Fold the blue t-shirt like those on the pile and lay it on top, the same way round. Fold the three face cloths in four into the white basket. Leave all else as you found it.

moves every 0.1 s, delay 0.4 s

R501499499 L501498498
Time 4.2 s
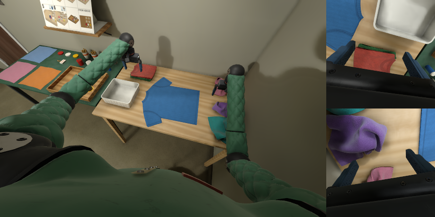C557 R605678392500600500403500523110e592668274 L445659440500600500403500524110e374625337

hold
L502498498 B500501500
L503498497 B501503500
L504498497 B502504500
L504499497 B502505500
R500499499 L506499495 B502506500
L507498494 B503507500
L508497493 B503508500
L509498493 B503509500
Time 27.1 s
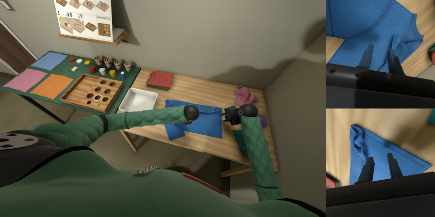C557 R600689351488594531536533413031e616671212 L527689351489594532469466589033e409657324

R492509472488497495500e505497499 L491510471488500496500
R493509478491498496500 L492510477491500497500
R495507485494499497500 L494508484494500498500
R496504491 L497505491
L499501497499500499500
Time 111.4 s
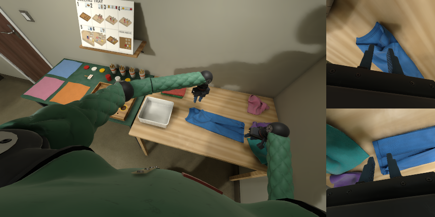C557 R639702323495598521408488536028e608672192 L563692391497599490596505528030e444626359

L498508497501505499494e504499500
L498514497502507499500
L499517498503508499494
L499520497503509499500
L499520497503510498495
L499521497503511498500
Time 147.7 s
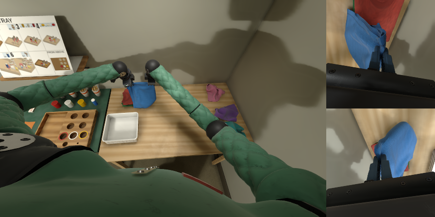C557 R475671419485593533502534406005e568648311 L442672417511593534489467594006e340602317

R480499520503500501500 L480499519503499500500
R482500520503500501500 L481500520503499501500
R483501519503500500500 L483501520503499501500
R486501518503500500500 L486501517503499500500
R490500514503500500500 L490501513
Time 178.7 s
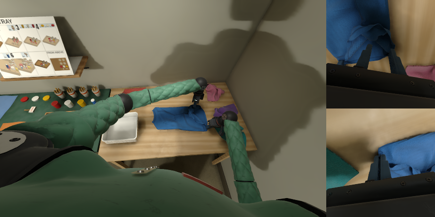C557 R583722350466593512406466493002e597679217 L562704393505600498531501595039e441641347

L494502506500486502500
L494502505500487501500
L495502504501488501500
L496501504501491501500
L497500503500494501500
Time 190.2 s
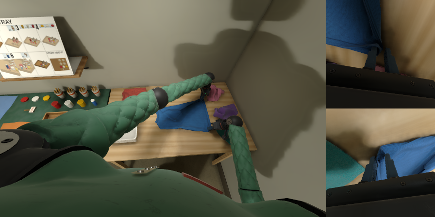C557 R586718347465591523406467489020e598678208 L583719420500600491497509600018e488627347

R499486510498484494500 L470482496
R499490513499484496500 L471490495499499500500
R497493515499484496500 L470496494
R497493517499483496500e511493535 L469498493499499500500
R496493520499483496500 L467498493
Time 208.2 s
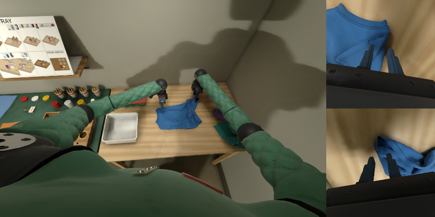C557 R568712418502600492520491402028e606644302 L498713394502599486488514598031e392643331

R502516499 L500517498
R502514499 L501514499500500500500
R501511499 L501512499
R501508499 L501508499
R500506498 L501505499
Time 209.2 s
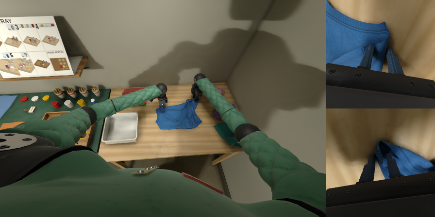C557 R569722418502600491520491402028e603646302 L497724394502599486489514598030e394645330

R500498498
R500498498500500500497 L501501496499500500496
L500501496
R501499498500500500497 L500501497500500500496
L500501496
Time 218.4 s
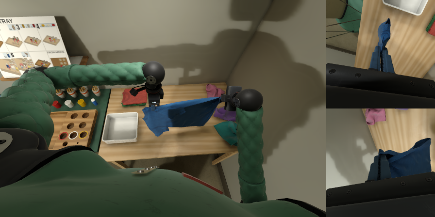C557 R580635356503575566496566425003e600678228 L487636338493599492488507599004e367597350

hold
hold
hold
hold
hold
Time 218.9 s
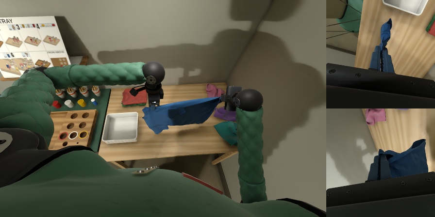C557 R580635356503575566496566425003e600678228 L487636338493599492488507599004e367597351

hold
hold
hold
R502504505 L500503503
R502508510 L500507508
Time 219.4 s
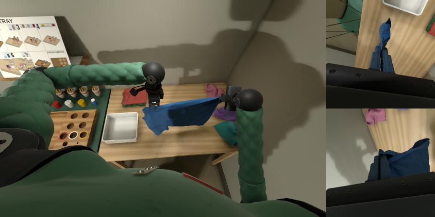C557 R580635356503575566496566425003e600678228 L487636338493599492488507599004e367597351

R501511515498500500500 L500511514500501499500
R501515520497500500500 L500515519
R501517523496501500500e496499520 L499518522501501498500
R502518524496501500500e494499521 L500519523501501498500
R501519523496500499500e495499521 L499519522
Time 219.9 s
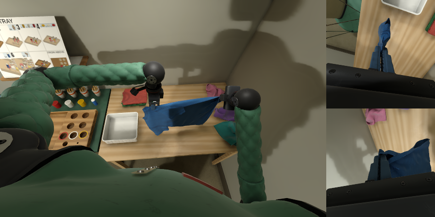C557 R580638360503576565496565425003e600678230 L487639342494599492489507599004e366598350

R501519523496500499500 L499519522500501499500
R502520524496500500500 L500520522
R502520524496501500500 L500520522500501499500
R502520523496501500500 L500520522500501498500
R501520523496500500500 L499521523
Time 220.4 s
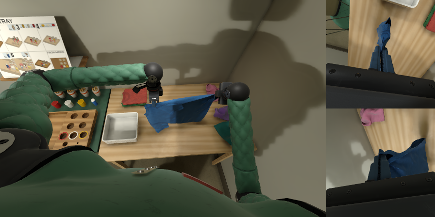C557 R580648373503580559496559420003e598677239 L486649354497600492490508599004e364599347

R501520523496500500500e494497523 L499521522501501499500
R501521522496500500500e492497523 L499521521500502499500
R502521522495500500500 L499522521500501499500
R502521521495501500500 L500521521500501499500
R501521521495501500500 L500521520
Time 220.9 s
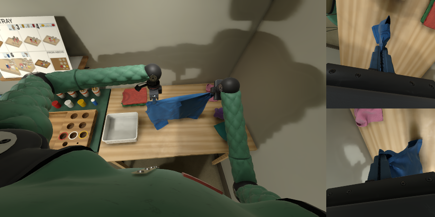C557 R580660385503585553495553415003e596676248 L486660366499600491492508599004e364602345

R501522521495500500500 L499522520499501500500
R502522521495500500500 L499522519499501500500
R502522521495500500500e493493525 L499523519499502500500
R501522520495500500500e493492525 L499524519499502500500
R501522520495500499500e494491526 L499524519498501500500
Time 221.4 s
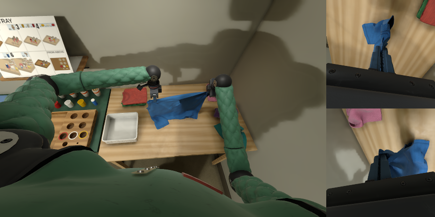C557 R580672397502590544495544411003e594674258 L486672378501599490494510599004e366605345

R501523520494499499500e494491527 L499524519498501501500
R501523520494499500500 L499523519499502501500
R502523519495500500500 L499523519499502500500
R502523519495500500500 L499524518498501500500
R501523519494500500500 L498524518498501500500
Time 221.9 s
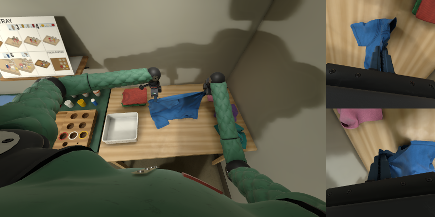C557 R580685408502594535496535406003e591671268 L486685388501599486496514599004e372609346

R501522520494500500500 L498523518e518507507
R502522520495500500500 L499523518499501501500
R502522519496500499500 L499523519498502501500
R501522519496499499500 L499523518497502500500
R501522519495499500500 L498523517497501500500
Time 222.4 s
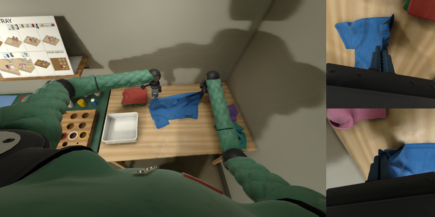C557 R579698419501597525496525403003e588666280 L486698399501598483498517598004e378613348

R502522519495500500500 L498524518498501501500
R501521519495500500500 L499524518498502501500
R501520517496500499500 L499522516
R502518515496500499500 L498519513498501500500
R502513511497500500500 L498514510
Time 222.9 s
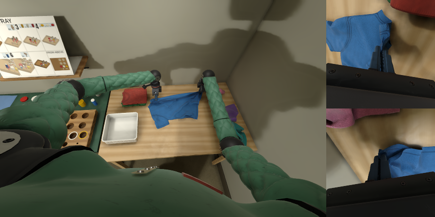C557 R579711430500599516497516401003e585658294 L486711409501597477500523597004e388618350

R502508508498500500500 L498510507499501501500
R502504503 L498506502
L499502499
hold
hold
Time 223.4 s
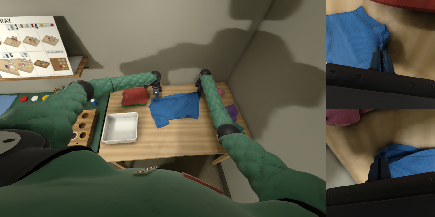C557 R579720437500600509497509400003e581650305 L486720416501597474502526597004e396621352

hold
hold
hold
hold
L498500498
R502499499500500499510 L498500498500500500510
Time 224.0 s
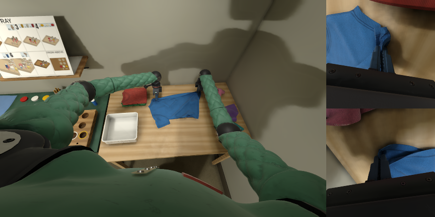C557 R579721438500600509497509400003e581649306 L486721417500597474502526597004e397621352

L498500496500500500509
R501498499500500500511 L499499494500501501520
L500498493
L500497494
R502496498 L500498498
R503492499 L501498502
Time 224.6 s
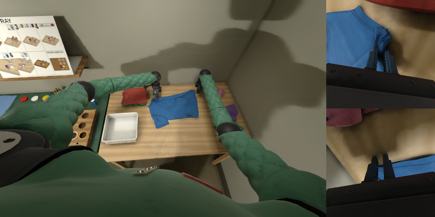C557 R579721438500600509497509400022e581649306 L486721415500597474502526597019e396621351

R505487499 L501497506
R506482499500499500503 L501495509
R505477498 L501493510
R503474497500500500504 L501490511501500500504e513495508
R501473496 L500484511506499500500
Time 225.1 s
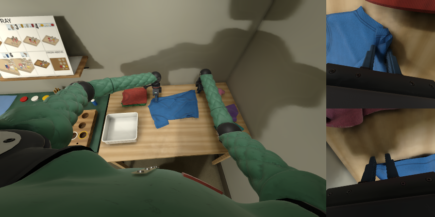C557 R580718438500600509497509400022e582649306 L486721416500597474503526597024e396621352

R498477494 L499479509511499500506
R495480493e494497505 L499477503512500500500
R494486493 L500475497512501500500
R496492496 L499473489511500500500
R500497498500500500503 L499473484509500499500
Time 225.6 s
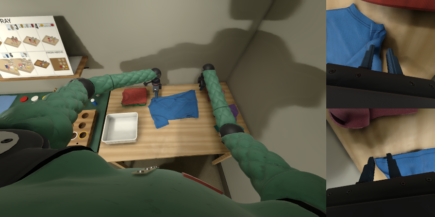C557 R581705436500600509498509400028e585650303 L485714422500598482502518598030e394617353

L500483488505500499500
hold
hold
L501499499
hold
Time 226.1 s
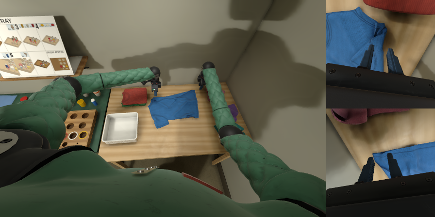C557 R580702435501600509498509400031e584652303 L485702418501600500502500600030e382612351

hold
hold
hold
R500501500499500500500 L497501497500499501500
R498503502498500500500 L493505495500498501497
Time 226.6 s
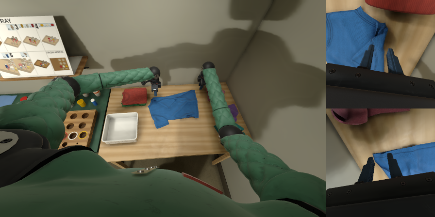C557 R580702435501600509498509400031e584651302 L485702418501600500502500600030e382612350

R495506504497499500500 L490509493500498500500
R494508505496498500500 L488512492500497500500
R494509505496498500500 L488514492500496500500
R493509506496498500497 L490515492500496500497
R493510505496498500500 L493517494500496500500e505507499
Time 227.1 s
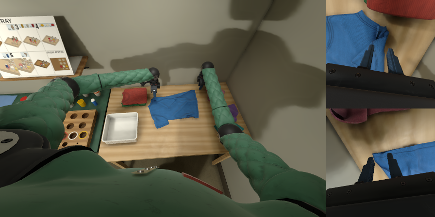C557 R578704437501600506498506400031e583649306 L482705416500600500500500600027e380613349

R494509506496498500500 L496518496500496500500
R494509505496498500500 L499518498
R494507505497498500500 L501519498
R496506502498499500500 L501513499
R498502501498499500500 L501508498
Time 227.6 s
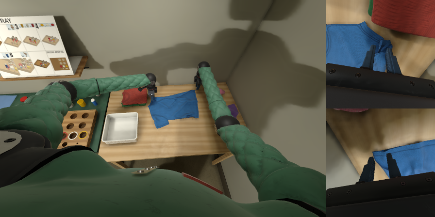C557 R575710441501600497502497400028e579642315 L477714413501600499492501600024e378616346

R499500499 L501504499
L501502499501500500496
R500498497
L500499499500500500492
L500499500
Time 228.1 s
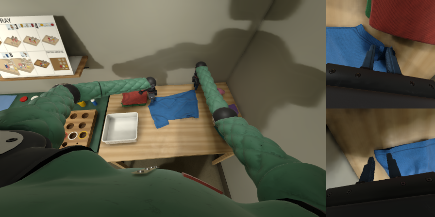C557 R572714443501600493505493400028e575636320 L477722413500600499492501600024e381619345

L501498501500500500488
hold
L500498500500500500485
L500498500
L500498500500500500497
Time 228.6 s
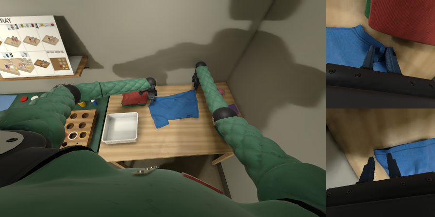C557 R572714443501600493505493400028e575636320 L477723414501600500492500600024e381619345

L500498500
L500499500501500500505
L501499500501500501495
L501498499500500501500
hold
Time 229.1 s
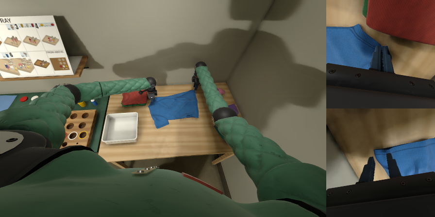C557 R572714443501600493505493400028e575636320 L477722414501600499492501600003e381619345

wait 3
L500498499
L500494499499500500500
L500489500498501500500
L500486501497502500500
L500486503496502500500
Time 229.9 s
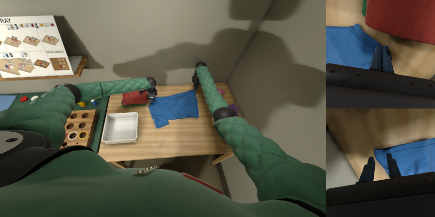C557 R572714443501600493505493400028e575636320 L477722414500600500492500600002e381619345

L501489505495502499500
L501492508495503499500
L500495511495505500500
L500498514495505501500
L501501513495505501500
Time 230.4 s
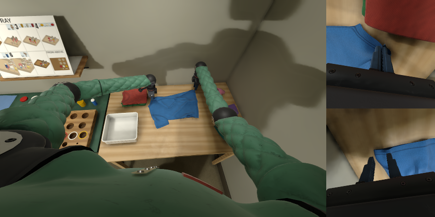C557 R572714443501600493505493400028e575636320 L477717416501600494495506600002e382617347

L501502511494505500500
L501505509494504500500
L501507506495504500500
L501507503496503500500
L501505502497502501500
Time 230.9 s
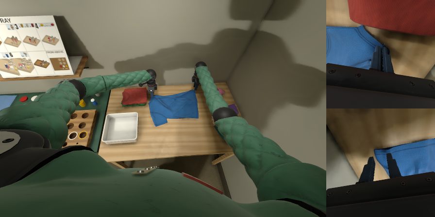C557 R572714442501600493505493400028e575636320 L477717423500599484503516599002e390617351

hold
L501500499
hold
hold
hold
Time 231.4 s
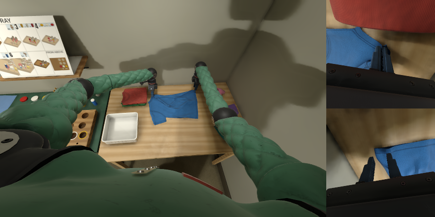C557 R572714442501600493505493400028e575636320 L477721426498597476509525597002e397618353

R500493494501501501500 L501498496500500500512e510500504
R500488488502501501500 L501498494500500500522
R500484482502500500500 L501496494
R499481478503501500500 L502494494
R499482473503501500500 L501489496
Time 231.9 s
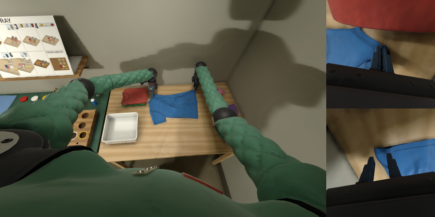C557 R572713442500600493504493400028e576638318 L477721425498597476509525597008e397618353

R499485470503501500500 L500483497
R499491470503501500500 L500470495
R498497469502501501500 L502460491
R498499467501502501500 L503469485502497500500
R498499466501502500500 L504486478505494500500
